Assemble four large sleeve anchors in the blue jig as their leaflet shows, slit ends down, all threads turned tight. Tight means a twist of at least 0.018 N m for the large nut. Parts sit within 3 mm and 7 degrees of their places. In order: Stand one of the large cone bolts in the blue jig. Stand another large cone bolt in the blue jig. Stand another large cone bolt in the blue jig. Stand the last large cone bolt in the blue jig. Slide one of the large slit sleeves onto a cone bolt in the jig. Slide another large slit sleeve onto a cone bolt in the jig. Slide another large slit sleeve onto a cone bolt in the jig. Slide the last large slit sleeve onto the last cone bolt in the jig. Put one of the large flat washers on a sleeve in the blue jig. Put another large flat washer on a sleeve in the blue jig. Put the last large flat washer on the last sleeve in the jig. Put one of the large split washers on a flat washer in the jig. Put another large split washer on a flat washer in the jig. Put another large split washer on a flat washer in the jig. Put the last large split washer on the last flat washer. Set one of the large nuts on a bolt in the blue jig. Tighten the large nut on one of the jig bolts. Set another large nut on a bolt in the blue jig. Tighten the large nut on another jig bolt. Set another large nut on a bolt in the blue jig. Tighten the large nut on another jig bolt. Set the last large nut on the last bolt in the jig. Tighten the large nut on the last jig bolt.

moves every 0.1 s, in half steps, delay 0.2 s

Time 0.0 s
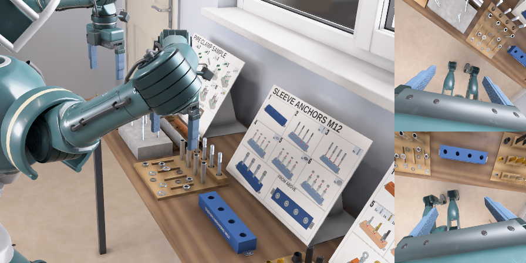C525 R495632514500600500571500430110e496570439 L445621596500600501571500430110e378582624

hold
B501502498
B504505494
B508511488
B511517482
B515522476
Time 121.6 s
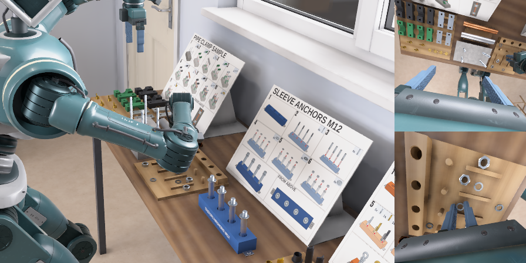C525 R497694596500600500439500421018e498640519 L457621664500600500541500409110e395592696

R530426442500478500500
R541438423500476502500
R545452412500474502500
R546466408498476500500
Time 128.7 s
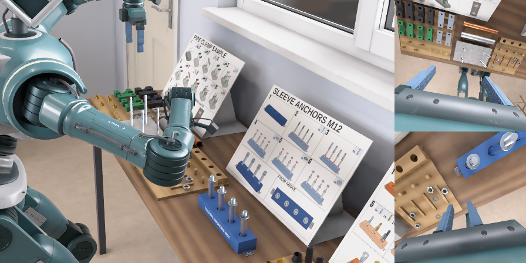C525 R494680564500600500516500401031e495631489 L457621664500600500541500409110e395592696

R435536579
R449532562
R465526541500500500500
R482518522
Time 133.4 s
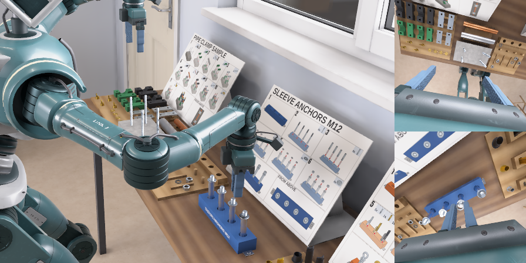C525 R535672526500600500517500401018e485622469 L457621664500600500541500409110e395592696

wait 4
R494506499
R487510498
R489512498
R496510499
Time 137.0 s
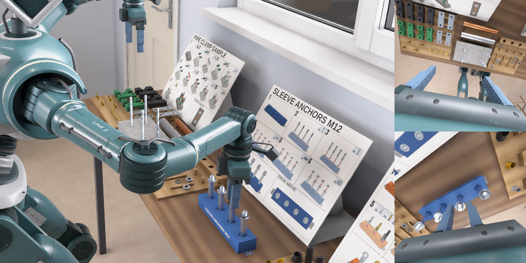C525 R533677525500600500517500401031e484623468 L457621664500600500541500409110e395592696

R493452520500498500500
R487472549500496500500
R480492579500494500500
R473504597500492500500
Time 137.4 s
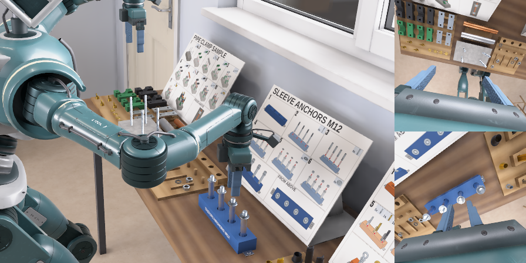C525 R532668528500600500517500402031e486620470 L457621664500600500541500409110e395592696

R470512601500492502500
R470516603500492500500
R471518605500492500500
R469520606500492500500
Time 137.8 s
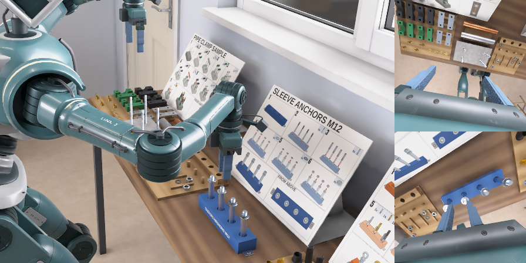C525 R526669548500600500523500403031e494623482 L457621664500600500541500409110e395592696

R470520603500492500500
R470522603500492500500
R470522603500492500500
R470524603502490500500
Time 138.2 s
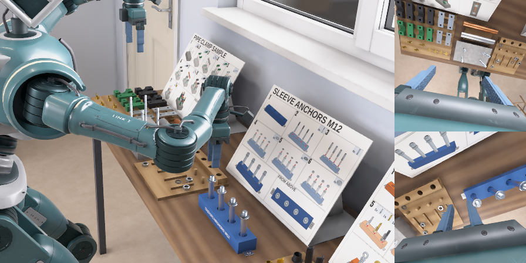C525 R519673569500600500528500404031e500627499 L457621664500600500541500409110e395592696

R472526601502490500500
R472528601500492500500
R472528601500492500500
R470530601502492500500
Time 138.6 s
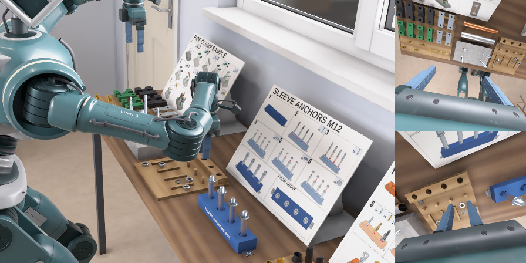C525 R513678591500600500534500406031e501630519 L457621664500600500541500409110e395592696

R471532597502492498500
R474534590500492498500
R479532573500494500500
R488528545502496500500
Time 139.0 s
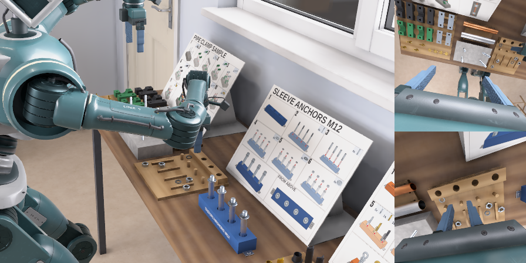C525 R506685611500600500540500408031e498632539 L457621664500600500541500409110e395592696

R494520521
hold
hold
R502500500
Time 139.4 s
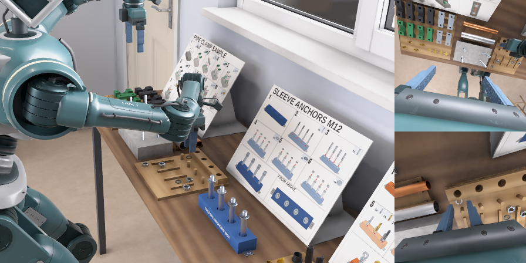C525 R503690620500600500542500409031e495634545 L457621664500600500541500409110e395592696

hold
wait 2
R496504499500498500495
R492510500
R494524499
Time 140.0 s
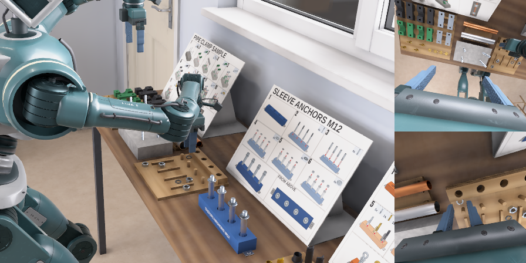C525 R504690620500600500542500409031e495634544 L457621664500600500541500409110e395592696

R498534500
R500532498
R500522500
R500512500
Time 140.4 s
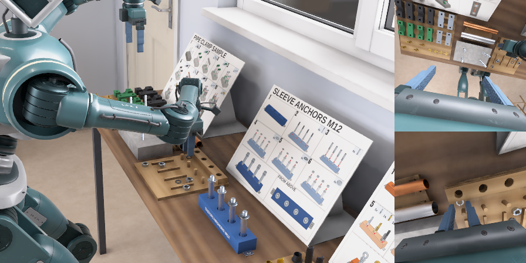C525 R503695620500600500543500410026e495636545 L457621664500600500541500409110e395592696

R500504500
hold
hold
R500500500500500500474
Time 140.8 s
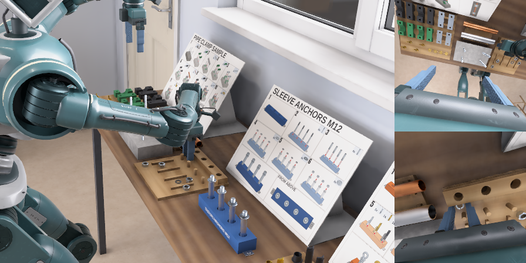C525 R502697620500600500543500410026e494637545 L457621664500600500541500409110e395592696

hold
hold
hold
hold
hold
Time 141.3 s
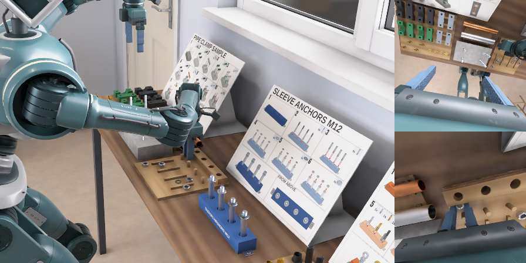C525 R502697620500600500543500410018e494637545 L457621664500600500541500409110e395592696

R500492500
R500478500
R501460496
R504446487500502500500
R512442465500506500500
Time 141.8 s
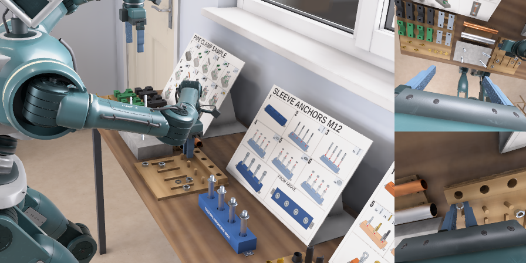C525 R503693619500600500543500410018e495635544 L457621664500600500541500409110e395592696

R520446433498508500500
R526456408498510502500
R528462397500510502500
R529468395500510500500
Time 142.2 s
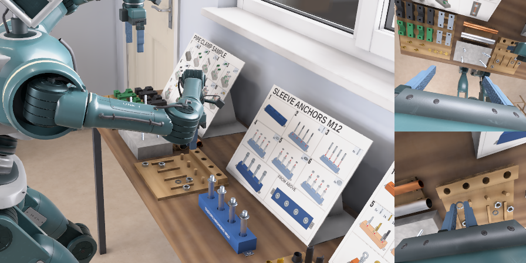C525 R506682607500600500538500408018e500630532 L457621664500600500541500409110e395592696

R529470395498510500500
R529474393498510502500
R531476393500510502500
R531480393500510500500
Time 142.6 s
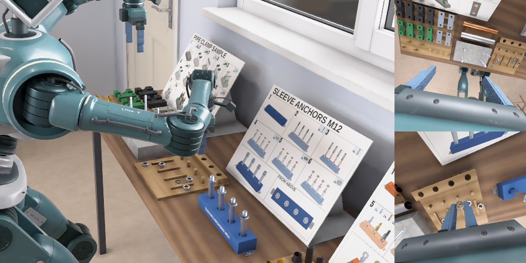C525 R513675585500600500531500405018e502627511 L457621664500600500541500409110e395592696

R530480391498510500500
R530482391498510500500
R530486391500510500500
R529490395500510500500
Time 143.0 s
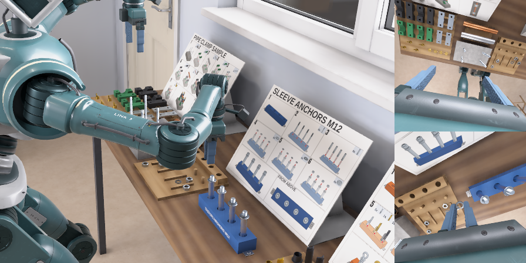C525 R520671563500600500524500403018e497624491 L457621664500600500541500409110e395592696

R528496399500510500500
R523504418498508500500
R514510446498506500500
R507510474
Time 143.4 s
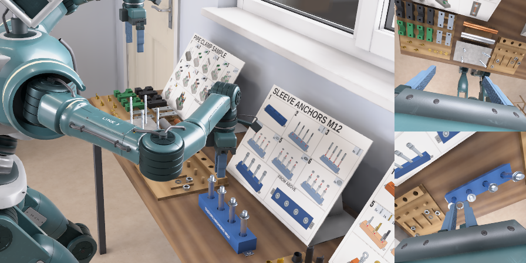C525 R526670542500600500518500402018e490622476 L457621664500600500541500409110e395592696

R504506491500502500500
hold
hold
hold
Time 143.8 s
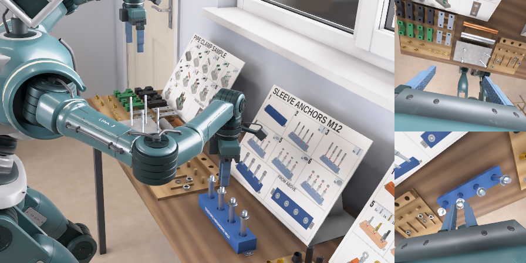C525 R527672539500600500516500401018e489622474 L457621664500600500541500409110e395592696

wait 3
R494506499
R487510498
R489512496
R496510499
R500512500
